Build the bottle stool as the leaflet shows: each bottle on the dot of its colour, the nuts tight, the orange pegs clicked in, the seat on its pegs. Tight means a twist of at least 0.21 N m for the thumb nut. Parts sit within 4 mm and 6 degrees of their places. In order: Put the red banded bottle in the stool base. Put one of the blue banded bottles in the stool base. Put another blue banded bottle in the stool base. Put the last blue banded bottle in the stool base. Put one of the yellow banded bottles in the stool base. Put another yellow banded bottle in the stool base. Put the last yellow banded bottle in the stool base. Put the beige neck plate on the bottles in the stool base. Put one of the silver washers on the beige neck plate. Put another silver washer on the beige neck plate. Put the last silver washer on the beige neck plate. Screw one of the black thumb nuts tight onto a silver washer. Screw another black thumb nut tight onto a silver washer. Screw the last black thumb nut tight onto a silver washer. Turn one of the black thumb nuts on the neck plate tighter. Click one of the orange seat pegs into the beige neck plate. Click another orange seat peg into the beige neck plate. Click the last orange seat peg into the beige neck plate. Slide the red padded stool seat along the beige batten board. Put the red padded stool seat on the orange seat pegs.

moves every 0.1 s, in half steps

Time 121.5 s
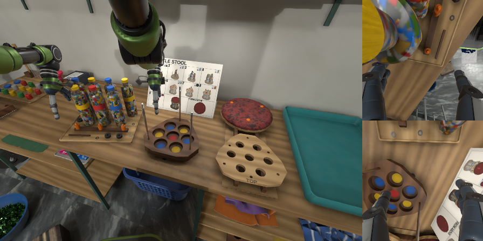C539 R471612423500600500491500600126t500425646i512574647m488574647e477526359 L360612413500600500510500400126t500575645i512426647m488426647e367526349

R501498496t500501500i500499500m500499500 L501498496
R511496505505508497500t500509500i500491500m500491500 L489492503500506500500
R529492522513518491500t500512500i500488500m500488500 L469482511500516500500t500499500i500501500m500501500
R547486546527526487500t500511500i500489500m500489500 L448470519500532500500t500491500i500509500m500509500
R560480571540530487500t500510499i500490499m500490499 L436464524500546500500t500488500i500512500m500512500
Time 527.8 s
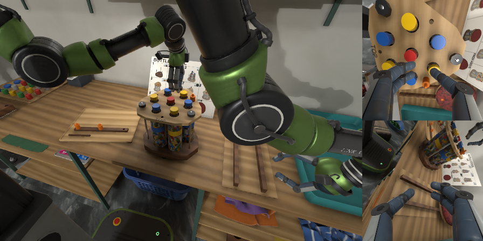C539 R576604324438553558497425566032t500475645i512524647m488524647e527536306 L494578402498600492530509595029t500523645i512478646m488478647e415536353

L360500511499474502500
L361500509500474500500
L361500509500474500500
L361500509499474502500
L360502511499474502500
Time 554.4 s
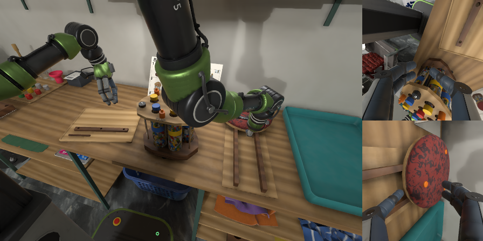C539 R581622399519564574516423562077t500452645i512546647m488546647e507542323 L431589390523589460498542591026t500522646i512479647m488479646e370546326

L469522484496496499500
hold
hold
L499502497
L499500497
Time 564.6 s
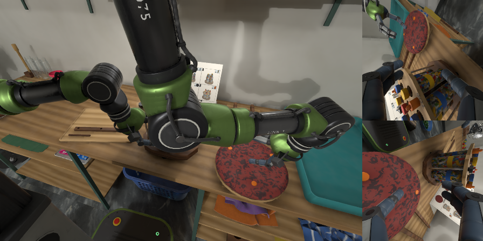C539 R557606343435564540446423534078t500452645i512547647m488546647e498545310 L487592346574564520438577483078t500548645i512453647m488453647e370546334

R495500570501434498500
R494502567501434498500
R492502567501434498500
R492504567500434500500
R493504565500436500500
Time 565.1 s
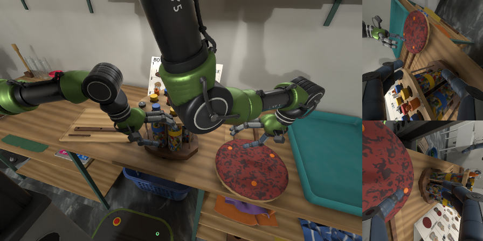C539 R555607358423564503436423503078t500452645i512547647m488546647e509542319 L487592346574564520438577483078t500548645i512453647m488453647e370546334

R493504556500440500500
R492502546503448499500
R495500530503462499500
R495500515
hold
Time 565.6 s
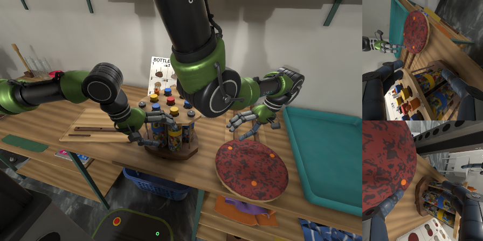C539 R555608365426564480438423483078t500452645i512547647m488546647e514539327 L487592347574564520438577483078t500548645i512453647m488453647e370546334

hold
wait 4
L498500499
L498500499
hold
hold
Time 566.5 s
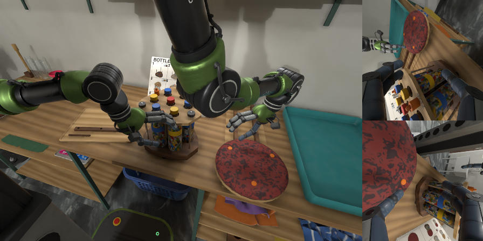C539 R555608365426564480438423483078t500452645i512547647m488546647e514539328 L487592347574564520438577483078t500548645i512453647m488453647e370546334

B499498501
B497491505
B493482511
B489472517
B486464522
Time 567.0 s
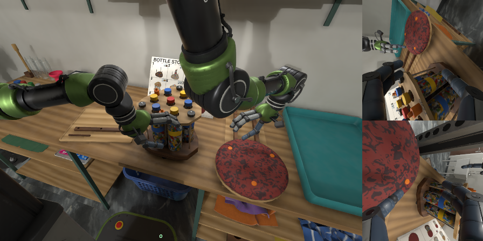C539 R559608365427565477438424481078t500452645i512547647m488546647e520539326 L492592344574564522439577481078t500548645i512453647m488453647e375546328

B484456526
B482450529
B480446532
B479444533
B479443534
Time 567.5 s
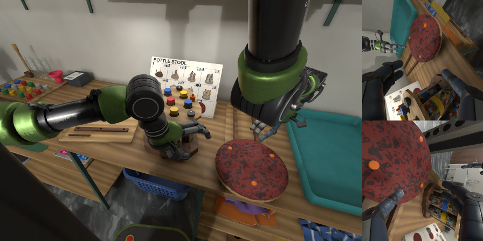C539 R578608364430564469442423473078t500452645i512547647m488546647e541539321 L514592335570564531441577474078t500548645i512453647m488453647e398546306

B480443534
B481446532
B482450529
B484456526
B486462523
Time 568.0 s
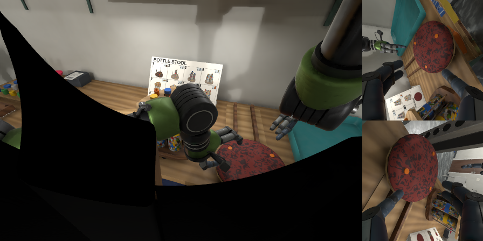C539 R595608365434564461445423467078t500452645i512547647m488546647e564539318 L535592329566564539445577467078t500548645i512453647m488453647e423546287

B489471518
B492480512
B496489506
hold
hold
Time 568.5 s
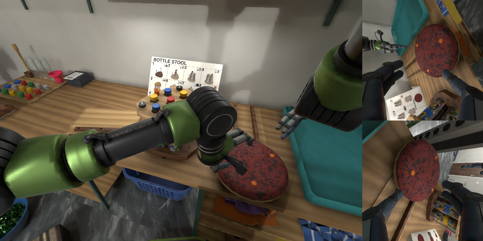C539 R599608366435564459446423465078t500452645i512547647m488546647e572539318 L540592328565564541446577466078t500548645i512453647m488453647e432546281

hold
R501498498
hold
hold
hold
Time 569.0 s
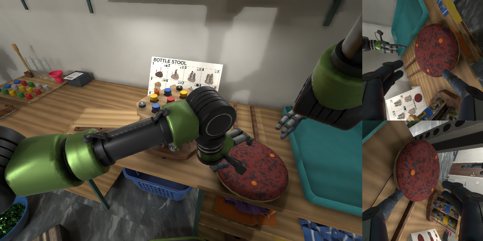C539 R600608366435564459446423465078t500452645i512547647m488546647e572539318 L540592328565564541446577466078t500548645i512453647m488453647e432546281

hold
hold
R496474499 L496476499
R499446497 L498450499
R499414497 L499428497
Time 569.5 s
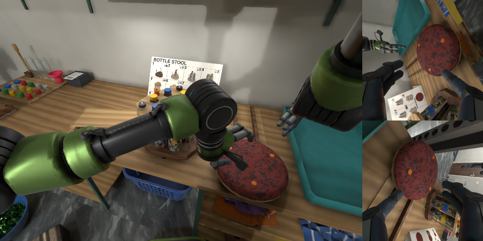C539 R599602366436565459446424465078t500452645i512547647m488546647e571539317 L540587328565564541446577465078t500548645i512453647m488453647e433546281

R499392497 L499422497
R496384499 L498440499
R496390499
R496414501 L497512501
R496446501 L497550501500498500500
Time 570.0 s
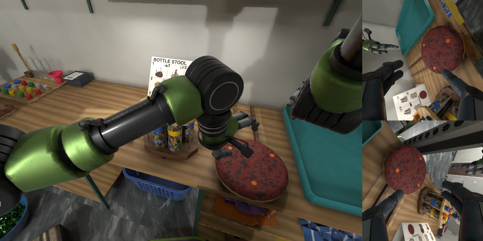C539 R599581366436565459445424465078t500452645i512547647m488546647e570540316 L540580328565564541446577465078t500548645i512453647m488453647e434546281

R497492501 L496586499
R497532501499498502500 L496608499
R497574501 L497622497
R496600499 L496624499
R496620499 L496624499
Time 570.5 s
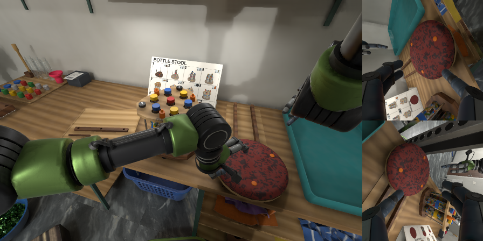C539 R599593367435564458447423465078t500452645i512547647m488546647e571540317 L540605329564564541446577465078t500548645i512453647m488453647e433546281

R496626499 L496616499
R498626499 L496598499
R498618499 L497572497
R498598499 L499542497
R496574499
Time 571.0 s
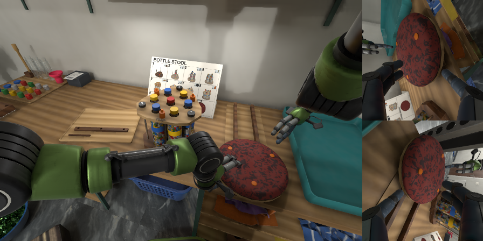C539 R599619367435563458447422465078t500452645i512547647m488547647e575537322 L540622329565564542446577465078t500548645i512453647m488453647e436546282

R497542497
hold
R499504497
hold
hold
hold
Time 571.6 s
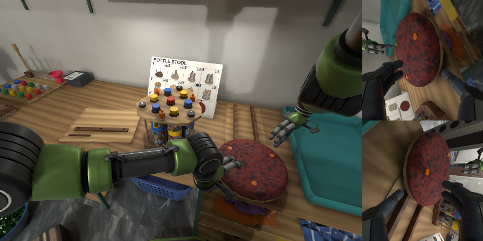C539 R599623367435564458447423465078t500452645i512547647m488547647e576536324 L540623329564564541446577465078t500548645i512453647m488453647e437546282

hold
hold
R498498499
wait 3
R496516492 L500518500
R491534489 L503536503
R486548483500502500500 L506550506500502500500
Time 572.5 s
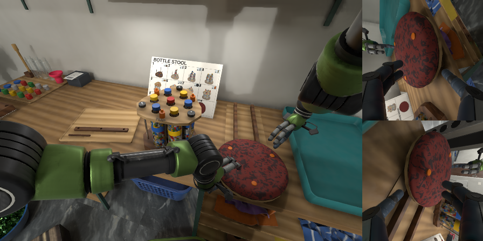C539 R598625367435564458447423465078t500452645i512547647m488547647e577535325 L540625329564564541446577465078t500548645i512453647m488453647e438546283

R483550482 L510550507
R477540478501502498500 L517538512
R472524477 L524524516
R467512477 L526510517
R467504479 L527504515
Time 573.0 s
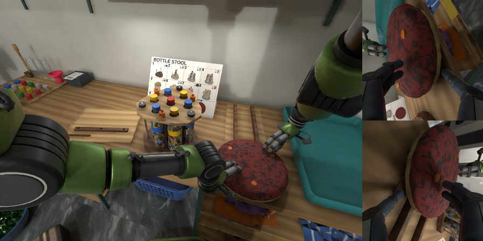C539 R594633363435564459446423465078t500452645i512547647m488547647e575537323 L545633332565564541446577465078t500548645i512453647m488453647e446546286

R476500484 L518500510
hold
hold
Ri500496500m500496500 Li500504499m500504500
Ri500488500m500488500 Li500511499m500512500
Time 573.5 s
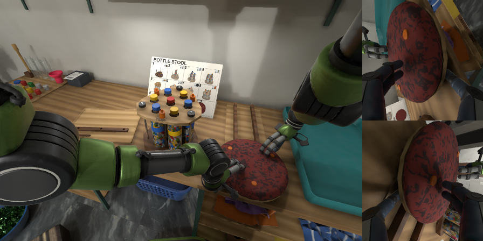C539 R591634361435565459446424465078t500451645i512546647m488546647e572538320 L547633334565564541446576465078t500549645i512454647m488453647e449546287

Ri500488500m500488500 Li500512500m500512500
Rt500501500i500493500m500494500 Lt500499500i500507500m500507500
Rt500512500m500496500 Lt500489500
Rt500527497i500487498m500486498 Lt500475497i500511498m500511498
Rt500539491i500476495m500476495 Lt500462492i500522495m500522495
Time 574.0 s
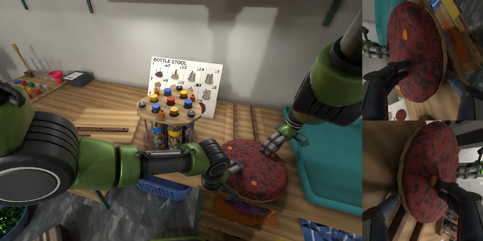C539 R591634361435564459446423465067t500454645i512539647m488538647e572538320 L547634334565564541446577465066t500546645i512462646m488462647e449546287

Ri500474494m500474494 Lt500463491i500525494m500525494
Rt500538489i500470492m500469492 Lt500462490i500531492m500531492
Rt500536490i500469492
Rt500535491m500468492
hold
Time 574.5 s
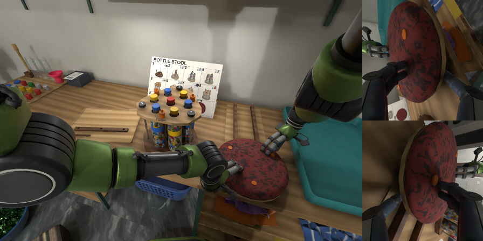C539 R591633361434562458448422466063t500459644i512539647m488539647e574537322 L547633334566562542448578467063t500542644i512462646m488462647e447546287

hold
R495486496 L502484501
R495470496 L502468501
R495460494 L502458501
R495460494 L503458499
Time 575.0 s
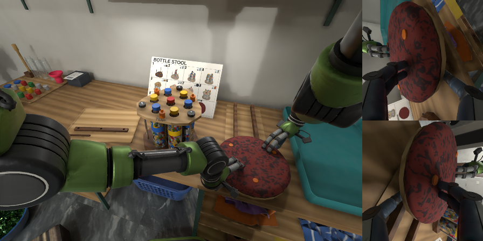C539 R591628361434562458448422467063t500459644i512539647m488539647e572539319 L547629334566562542448578467063t500542644i512462646m488462647e445546286

R495472494 L503470499
hold
hold
hold
R498476506 L505474512
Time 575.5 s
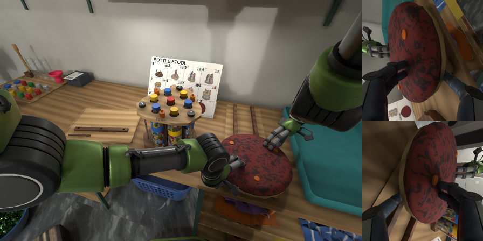C539 R591626361434562458448421467062t500459644i512539647m488539647e570540317 L547626334567562542448579467063t500542644i512462646m488462647e444546285

R499450516 L506448521
R502418528 L510416535
R504398535 L512396541496502505500
R507386540504502495500 L512384548
R508382542 L514378548
